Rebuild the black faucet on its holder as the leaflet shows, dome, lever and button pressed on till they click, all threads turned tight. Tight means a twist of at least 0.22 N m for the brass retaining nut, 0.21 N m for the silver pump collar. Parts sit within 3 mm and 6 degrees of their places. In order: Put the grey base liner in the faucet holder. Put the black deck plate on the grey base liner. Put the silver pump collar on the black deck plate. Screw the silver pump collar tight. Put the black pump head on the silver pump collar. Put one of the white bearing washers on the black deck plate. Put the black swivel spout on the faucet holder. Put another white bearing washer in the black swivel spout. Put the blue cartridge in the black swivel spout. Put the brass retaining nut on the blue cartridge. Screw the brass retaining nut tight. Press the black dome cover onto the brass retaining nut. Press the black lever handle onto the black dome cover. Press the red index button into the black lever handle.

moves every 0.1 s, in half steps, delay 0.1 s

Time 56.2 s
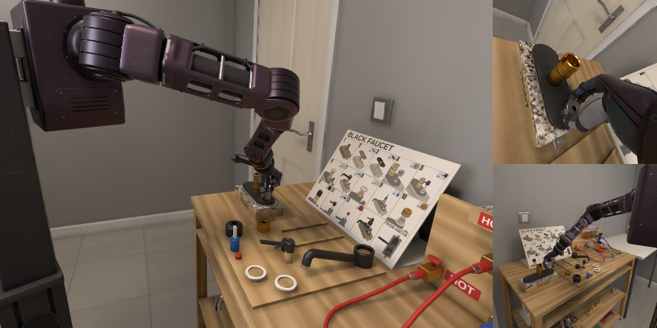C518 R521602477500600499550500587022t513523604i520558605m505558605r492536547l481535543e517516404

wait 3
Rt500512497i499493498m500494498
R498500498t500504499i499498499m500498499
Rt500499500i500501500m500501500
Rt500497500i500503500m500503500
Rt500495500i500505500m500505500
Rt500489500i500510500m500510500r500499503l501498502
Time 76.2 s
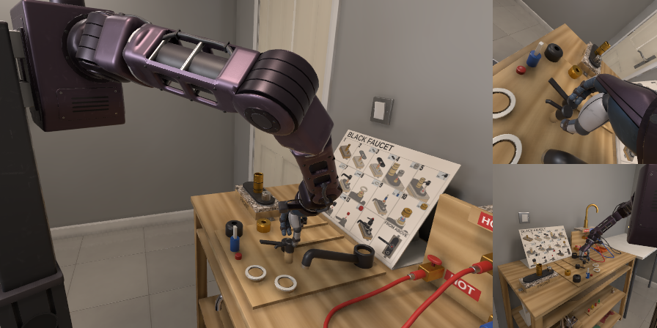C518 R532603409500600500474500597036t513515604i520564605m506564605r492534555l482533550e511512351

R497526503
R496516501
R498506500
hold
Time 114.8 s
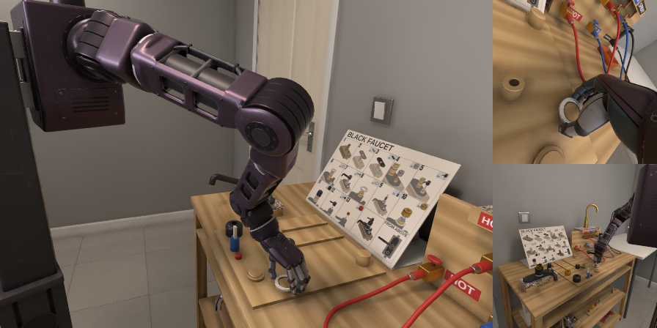C518 R527614387500600500587500450044t513510605i518567605m504567606r490566602l477565593e512519356

Rt500514498i500497499m500499499l500501499
Rt501522496i500492499m500496499
Ri500490499m500494499
Rt501520496i499487498m500490498r500497500l500497500
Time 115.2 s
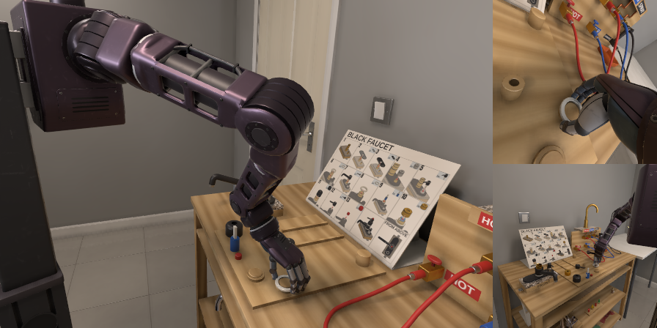C518 R527614387500600500587500450042t513514604i518568605m503569605r490565602l477566592e512519356

R498500500
hold
Rt501520496
Rt501521496r500497500
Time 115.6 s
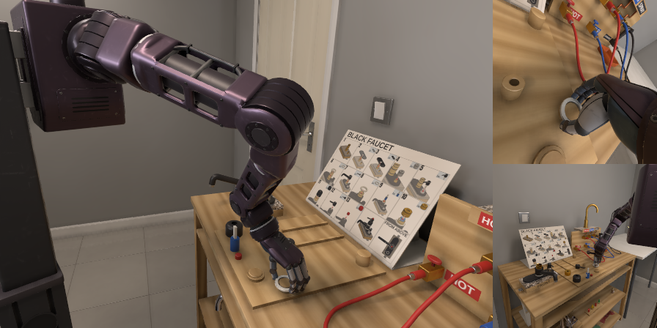C518 R527614387500600500587500450042t513513604i518567605m503568605r490563602l477564592e512519356

R498490502
R498474502
R500458510
R504448526500498500500
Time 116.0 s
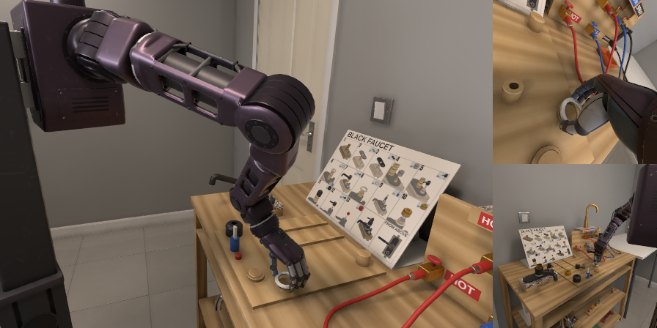C518 R527610387500600500587500450042t513513604i517567605m503568605r489562602l477564592e511517354

R507452554500496500500
R512464583500492500500e526490554
R516472605498490500500e537484588
R520474612498490498500e536480601
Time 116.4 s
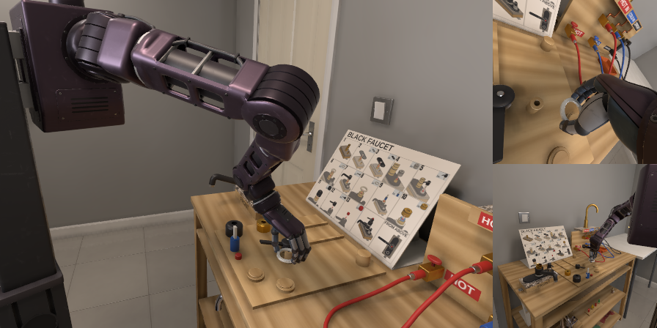C518 R530602402500600500589500455042t513513604i517567605m503568605r489562602l477564592e516514363

R520474612500490498500e527480597
R517476609500490500500e517486590
R515476609500490500500e511490588
R511474610500490500500e505488591
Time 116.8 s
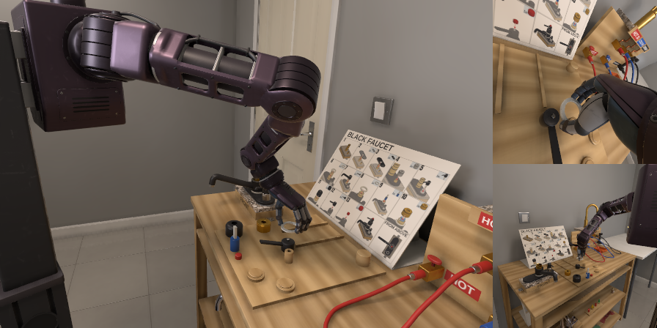C518 R534597425501600500592499461042t513513604i517567605m503568605r489562602l477564592e520511383

R504474612500490500500e500480596
R495474611500490500500e493478602
R487474611500490498500e487476599
R478474609500490498500e479478601
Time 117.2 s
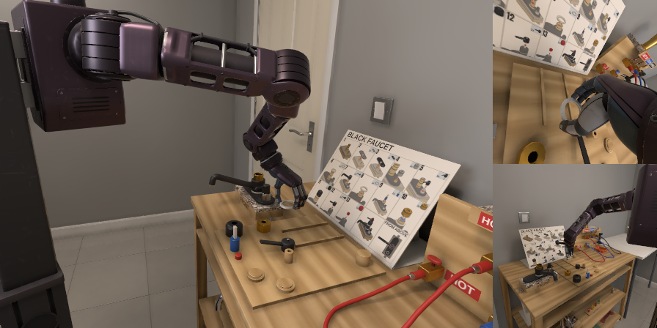C518 R534592448501600499595499468042t513513604i517567605m503568605r489562602l477564592e519507404

R467476605500490500500e472478598
R459476605500490500500e465478593
R454476602502490500500e458476591
R450476601502490500500e453486588
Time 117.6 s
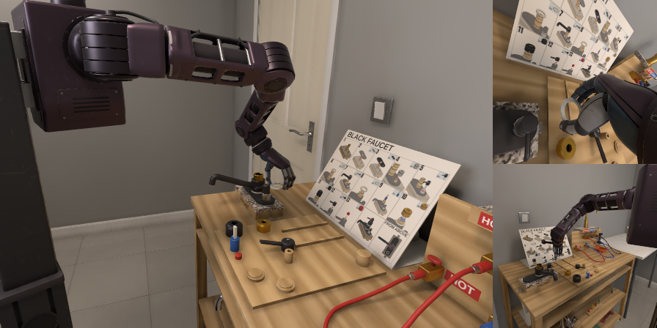C518 R527587470501600499597499474042t513513604i517567605m503568605r489562602l477564592e512502424

R452478598500490500500t500521496e452496574
R452478598500490500500
R456486583500492498500
R465502565500494498500
